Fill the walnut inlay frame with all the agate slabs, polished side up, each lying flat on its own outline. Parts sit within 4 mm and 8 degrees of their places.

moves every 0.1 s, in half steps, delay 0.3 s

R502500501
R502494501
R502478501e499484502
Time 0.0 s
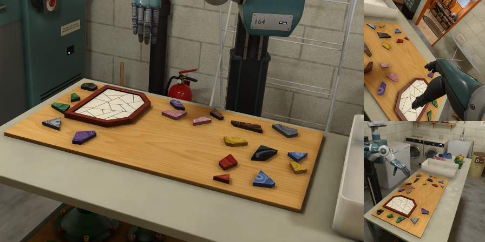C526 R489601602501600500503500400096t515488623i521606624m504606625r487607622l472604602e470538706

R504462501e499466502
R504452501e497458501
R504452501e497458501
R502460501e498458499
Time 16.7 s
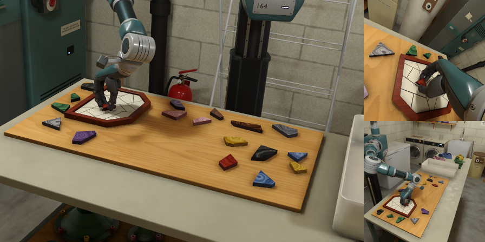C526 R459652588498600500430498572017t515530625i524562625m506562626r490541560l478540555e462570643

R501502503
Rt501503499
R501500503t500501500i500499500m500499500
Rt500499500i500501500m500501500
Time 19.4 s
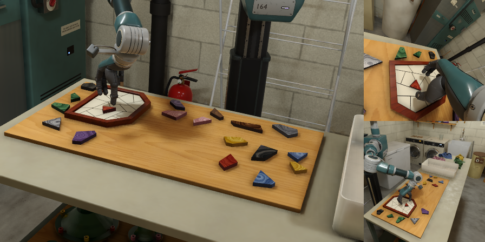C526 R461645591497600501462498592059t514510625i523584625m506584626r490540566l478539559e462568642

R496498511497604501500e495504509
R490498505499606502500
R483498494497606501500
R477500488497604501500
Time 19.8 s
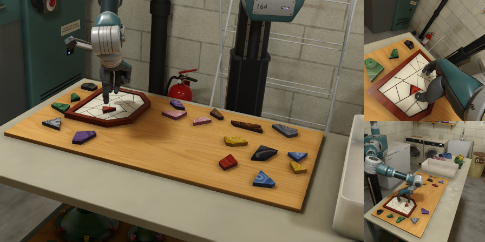C526 R461645593498600502534499594060t515509625i523584625m506584626r490540566l478539559e462570643

R469498479497604501500
R463498473497606501500
R455498464497606501500
R447498457497604503500
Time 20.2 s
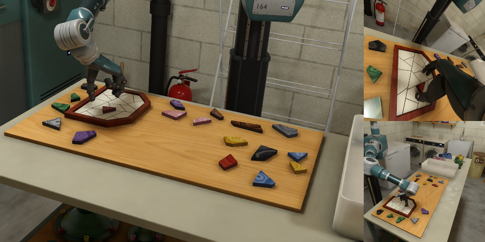C526 R455645590499600503590500543060t515509625i523584625m506584626r490540566l478539559e460572647

R441498449497604503500
R438500446497602503500
R439502444497596503500e501498498
R442506447497586503500
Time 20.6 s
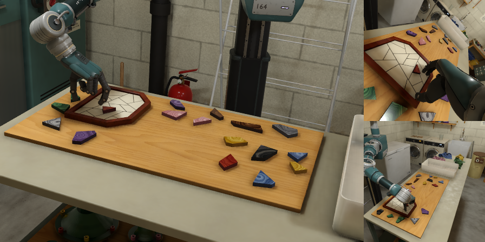C526 R444645581500600502595500468060t515509625i523584625m506584626r490540566l478539559e459573651

R454510455497570503500
R467516468497552503500
R481520481497532503500
R492518491499516504500
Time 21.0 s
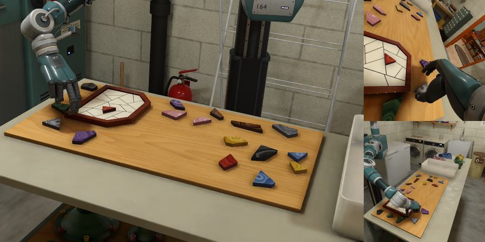C526 R431647569501600501557500418060t515509625i523584625m506584626r490540566l478539559e459573651

R501514498
R504508501499502502500
hold
hold
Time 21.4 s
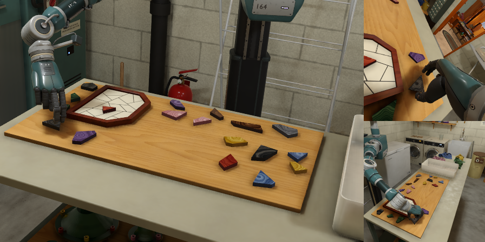C526 R428651566500600500543500410060t515509625i523584625m506584626r490540566l478539559e459575649

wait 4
R505496504
hold
hold
hold
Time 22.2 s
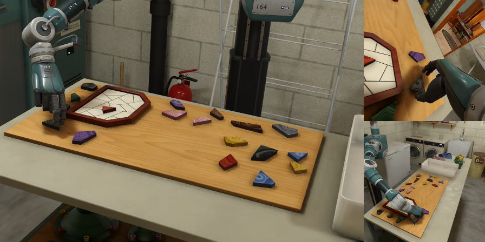C526 R428651566499600500543500410060t515509625i523584625m506584626r490540566l478539559e459575650

R505504504
R507510504498498499500
R508516503
R505518504t500502500i500497500m500497500
R503514503i500499500m500498500
R503508503t501506499i500497500m500496499r500500499l501500499
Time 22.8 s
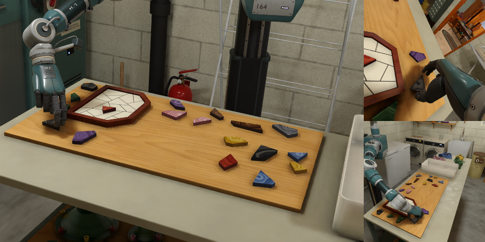C526 R428653566500600499544499410060t515509625i523584625m506584626r490540566l478539559e459576649

Rt500503500m500498500r500500501l501500500
Rt500503500i500497500m500497500r501500500
Rr500500501l500500501
Rt500504500i500495500m500495500
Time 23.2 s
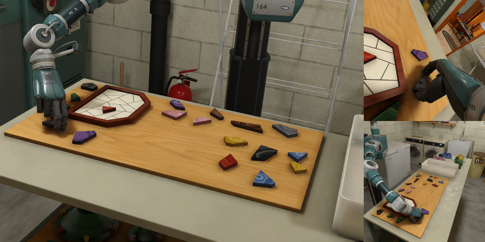C526 R428656566500600499544499410054t515513624i523582625m506581625r490540565l479539559e460577648

Rt500504500i500495500
Rt500504500
Ri500500499r500500499l500500499
Rt500508499i500499500m500497499r500500497l500500498
Rt501511498i500497499m500495498l501500497
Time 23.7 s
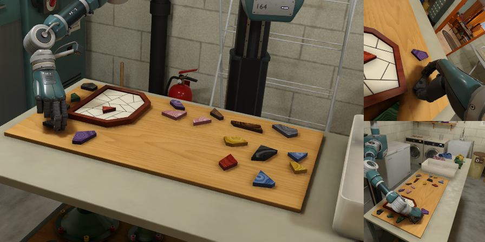C526 R428656566500600499544499410046t515516625i523577625m506577626r490540566l479539560e460577648

Rr500500497
Rt500511498i499493499m500493498r500500497l501501497
Rm501492499r500500497
Rr500500497l501501498
Rt500509499i499496500m501494499r500500497l500500498
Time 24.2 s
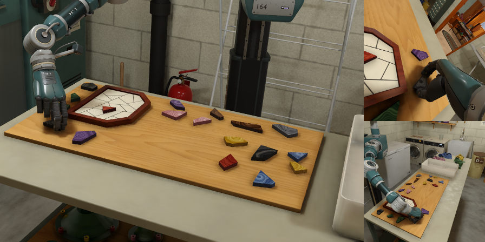C526 R428656566500600499544499410042t516519624i524576625m505576625r490540563l479539557e460577648

R503492503t500507499i499498500l500500498
R503484503t500506499m500495499r500501497l500500498
R505472504t500506499m501496499l500501498
R506462506500498500500t500505499i499499500l500501499
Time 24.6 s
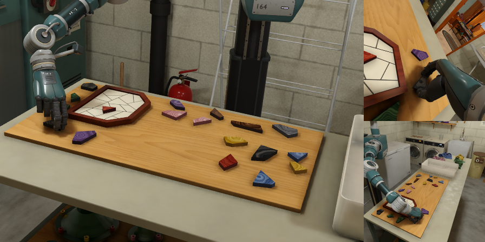C526 R428656566500600499544499410041t515519624i524574625m506576625r490540559l479540554e460577648

R516456516500486500500r500502500l500501500
R527458528501468498500t500505500r500501501
R544466546501444498500t500504500l500500501
R557478561500422500500r500500501
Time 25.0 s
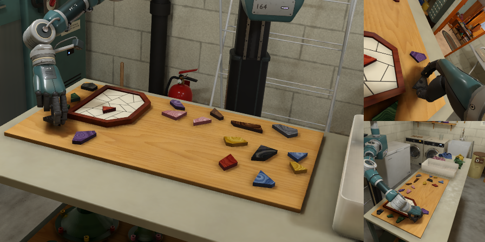C526 R429650566500600499545499411042t515518624i524574625m506576625r490541557l478541552e458574652

R565488570500406500500r500500501l501500501
R569496572501398498500i499500500m500497499
R564500568503394499500r500500501l501500501
R556498559503392499500
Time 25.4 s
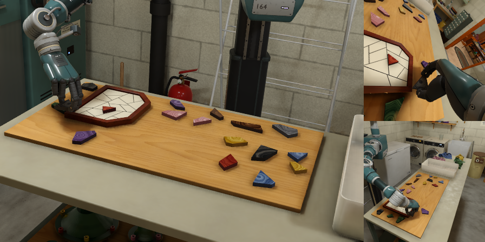C526 R438645576500600499580500440042t515518624i524574625m506576625r490542558l478541553e457572656

R547498549503392499500e512498464
R539498542503394499500e512496464
R531500534503394499500e513498467
R525502527503396499500e513494468
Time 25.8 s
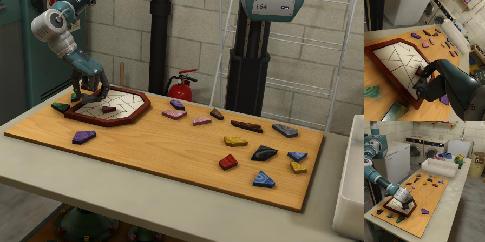C526 R450644589500600499599500512042t515518624i524575625m506576625r490542559l479541554e458572653

R518506521503406499500e511496474
R512510515502420501500
R507512511502444501500
R506512506502466501500
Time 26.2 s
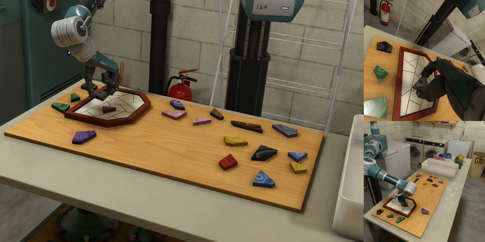C526 R456645596501600500564499577042t515518624i524575625m506576625r490542560l479541554e460570648

R504508506
R503504503500496500500
hold
hold
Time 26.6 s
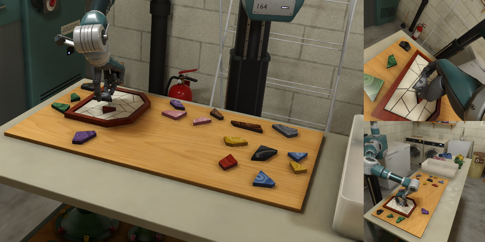C526 R457648597501600501532499595042t515518624i524575625m506576625r490542560l479541554e460571646

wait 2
Rt499504500
R500500500
Rt499504499
hold
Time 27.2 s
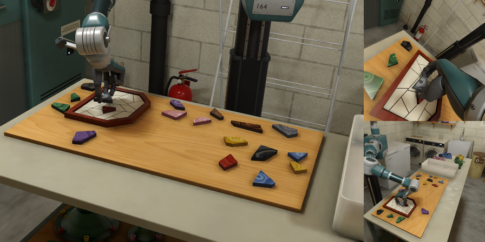C526 R457648597501600501531499595042t515518624i524575625m506576625r490542560l479541554e460571646

hold
hold
R501502503498502499500
R499508502
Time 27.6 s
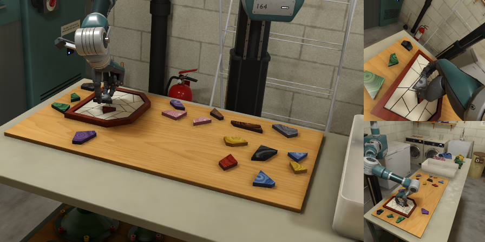C526 R456648597501600501531499595042t515518624i524575625m506576625r490542560l479541554e461571646

R499512504498502499500
R501512503
R501512503
R503512499
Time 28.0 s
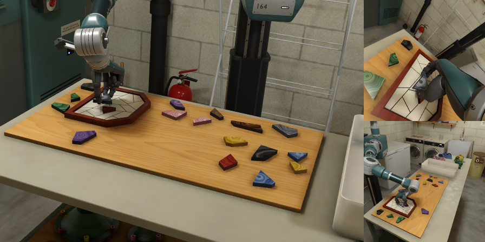C526 R456650597501600500532499595042t514518624i524575625m506576625r490542560l479541554e461572646

R503508499
R502504501t500503500m501497500
Rt500501500m500499500
R503500503t500499500i500501500m500501500
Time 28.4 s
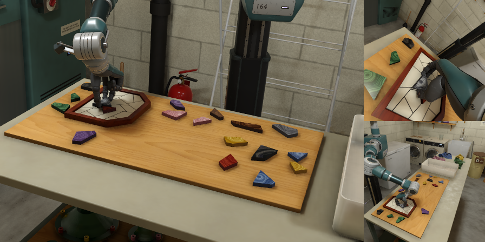C526 R456653597501600500533500595042t514518624i524575625m506576625r490542560l479541554e461573645

Rt500499500i500502500
Rt500498500i500503500m500502500
Rt500498500i500503500m500503500
Rt500498500
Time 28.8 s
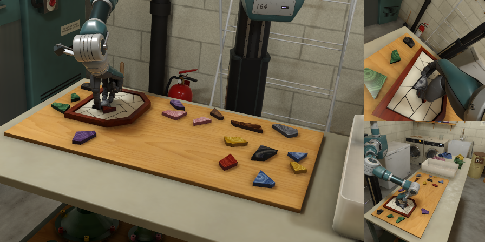C526 R456653597501600500533500595044t514517624i524575625m505577625r490542560l479541554e461573645

hold
Ri500501500r500500501l500500501
R501498503m501499500r500499503l500499502
Rr500499505l500498503
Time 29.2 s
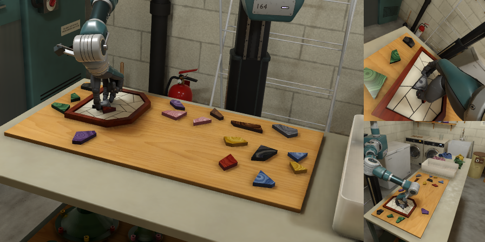C526 R456653597501600500533500595049t514515624i524578625m505580625r490542560l479541554e461573645

Rl500499504
Rl500499502
R503496503l500500502
R503490503
R501480503r500499501
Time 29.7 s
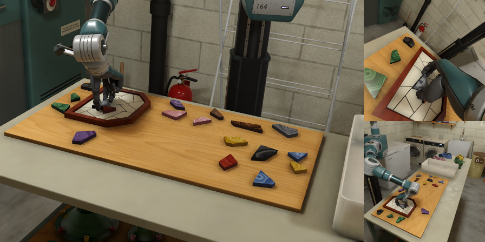C526 R456653597501600500533500595049t514515624i524579625m506579625r490541565l479539558e461573645

R502470501
R502462501
R503464503
R503472503
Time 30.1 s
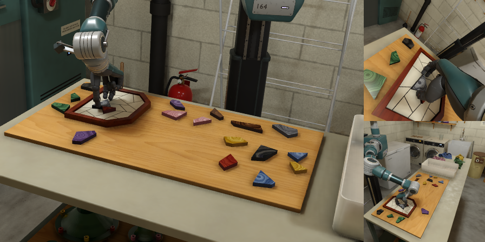C526 R456650597501600500533500595049t514515624i524579625m506579625r490540565l478539559e461572646

R501484503
R501494503
hold
hold
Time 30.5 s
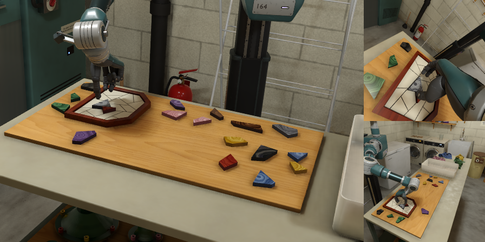C526 R456644597501600500533500595049t514515624i524579625m506579625r490540566l478539559e460570647

Rt501499500i500502500
Rt500493501i498508501m499489495
Rt500484501i495518501m499474480
Rt500477500i493519500m500468461
Rt501480498i494518497m501477457
Ri496510497m501490470
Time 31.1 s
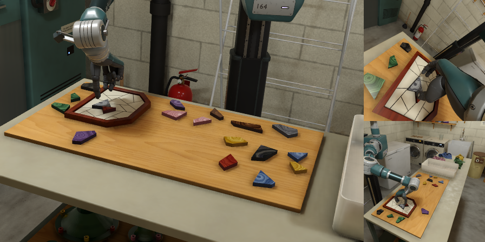C526 R456644597501600500533500595052t515511625i523584626m506573623r490540566l478539559e460570647

hold
Rm500500496
Rm500500498
hold
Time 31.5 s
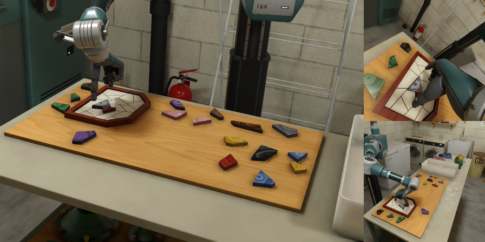C526 R456644597501600500533500595070t515489623i516605624m506544577r490540566l478539559e460570647

R504498501t499504501i499489502
R509498499t499509501i499484502
R519498494500504500500t500512501i500483501
R538498487500510500500t500513500i500488500
R563498477498516499500t500511500i500496500
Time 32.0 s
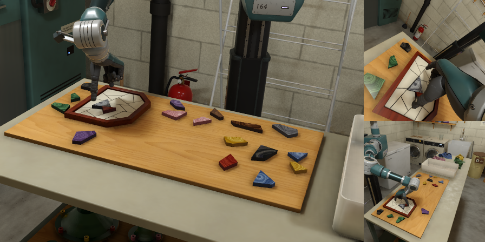C526 R456644596501600500533500595063t515492624i515596625m506543574r490540566l478539559e460570647

R587500466498524499500t500503500i500496500
R607500458500528500500t500515500i501483499m500500498r500500499l501500499e519498462
R617500453500532500500t500504500i500499500m500500501r500500501l500500501
R622498450500532500500t501514499i501490499m500500499r500500499l500500499
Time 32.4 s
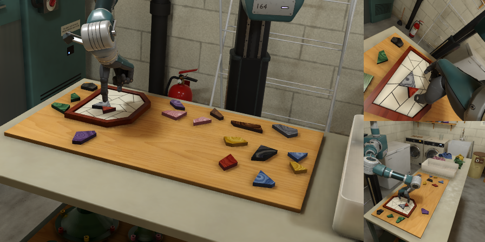C526 R468644591501600499543500590044t515506624i515586625m506543574r490540566l478539559e462571644

R624500451498534499500t500497500i500509500m500500501r500500501l500500501
R624500451498534499500
R622500450498534499500
R622500450498532499500e539500448
